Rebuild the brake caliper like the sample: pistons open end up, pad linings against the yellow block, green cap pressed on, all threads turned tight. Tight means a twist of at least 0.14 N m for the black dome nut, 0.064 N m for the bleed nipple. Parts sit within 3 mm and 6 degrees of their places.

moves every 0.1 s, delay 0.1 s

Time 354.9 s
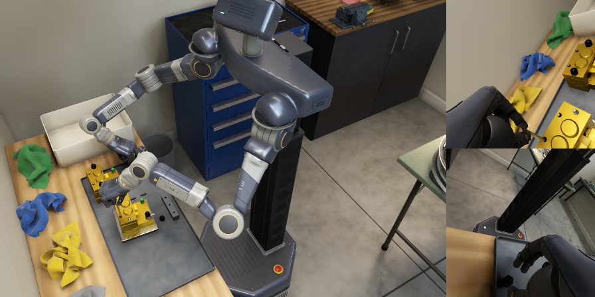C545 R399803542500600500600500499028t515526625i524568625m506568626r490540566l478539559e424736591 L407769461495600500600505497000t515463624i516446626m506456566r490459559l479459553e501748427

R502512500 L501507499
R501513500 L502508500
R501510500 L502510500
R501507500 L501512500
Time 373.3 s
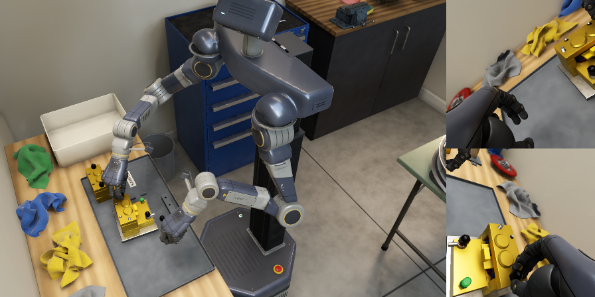C545 R404786484496600495462494408008t515536624i523562625m505557625r490543556l478542551e432749586 L457785438500600500588500547028t515475624i523432626m506432626r490460566l478461560e550770453

R504499500500548500500
R504499499500552500500e509515458
R504499499500555501500t504515495i498485495m500495498e500505450
R503499498500556501500e496497443
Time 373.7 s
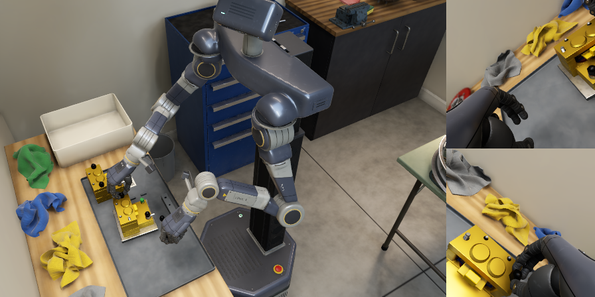C545 R405786483493600499409494459008t515536624i523562625m505557625r490543556l478542551e439759573 L457785438500600500588500547028t515475624i523432626m506432626r490460566l478461560e550770453

R502499498500553500500
R502499499500537501500
R502499499501520501500
R502499500500513500500
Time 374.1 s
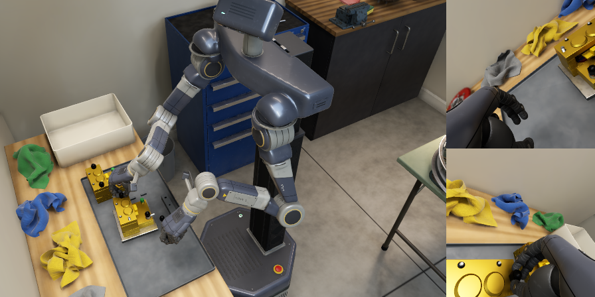C545 R405785483493600504403492522008t515536624i524561625m505557625r490543556l478542551e438757552 L457785437500600500588500547028t515475624i523432626m506432626r490460566l478461560e550769453

R502499500500511500500
R502499500500511500500 L501499501
R502499500500511500500
R501499499500511500500
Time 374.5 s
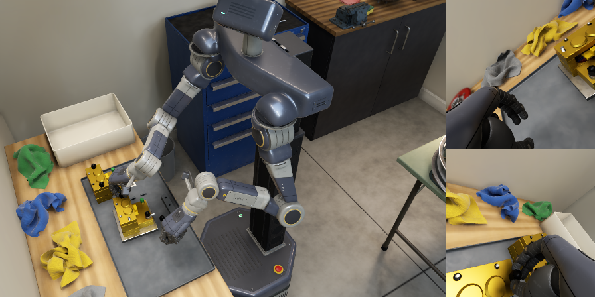C545 R405785483494600505408493539008t515536624i524561625m505557625r490543556l478542551e439756546 L457785438500600500588500547028t515475624i523432626m506432626r490460566l478461560e550769453

R501498497499511500500e515504483
R501498498499511500500e531513479
R501499500500511501500e535513477
R500499500501514501500e534507474
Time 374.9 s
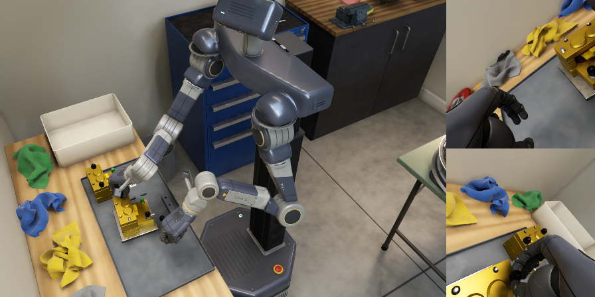C545 R405785483495600505417493555008t514536624i524561625m505557626r490543556l478542551e445758539 L457784438500600500588500547028t515475624i523432626m506432626r490460566l478461560e550769453

R500499500500516500500e532500470
R500499500500518500500e528494470
R500499500500518501500e523490470
R500499500500518501500e518487472
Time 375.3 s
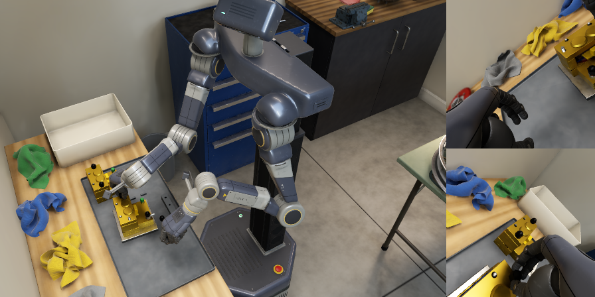C545 R405785482497600507433493574008t514536624i524561625m505557625r490543556l478542551e459759527 L458784438500600500588500547028t515475624i523432626m506432626r490460566l478461560e550769453

R499499500500519501500e514483472
R498499501500525500500e511474466
R498499501500532500500e505462462
R498500501500535501500e495455464
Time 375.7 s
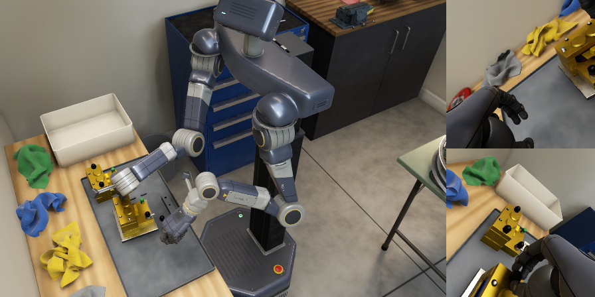C545 R405785482500600507463493593008t514535624i524560625m505556625r490543556l478542551e466751514 L458785437500600500588500547028t515475624i523432626m506432626r490460566l478461560e550770453

R499500501500534501500e485453471
R499500502500533500500e475453481
R499501502500531500500e466455490
R499500502500525500500e466464499
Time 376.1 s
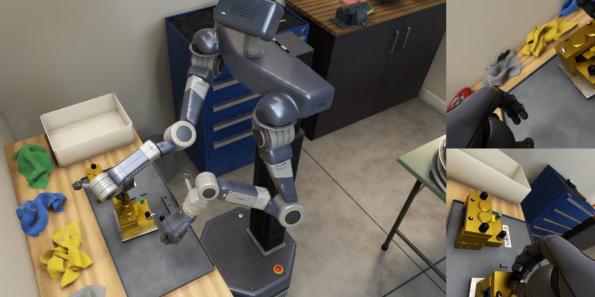C545 R405785482503600507513492599008t514535624i524560625m505556625r490543556l478542551e461731501 L458785437500600500588500547028t515475624i523432626m506432626r490460566l478461560e550770453

R499500502500519500500e469474506
R499500502499512500500
hold
R500500502
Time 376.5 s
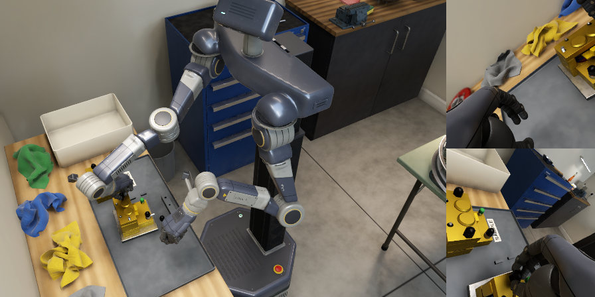C545 R405785482505600506536493593008t514536624i524560625m505557625r490543556l478542551e449719502 L458785438500600500588500547028t515475624i523432626m506432626r490460566l478461560e550770453

hold
Rt505513496i498489496m501497499
R500500502500498500500t502505499i499496499m500499500
R500499502499496500500t500499500i500501500m500501500
R501499503499492501500t500498500i500501500m499502500
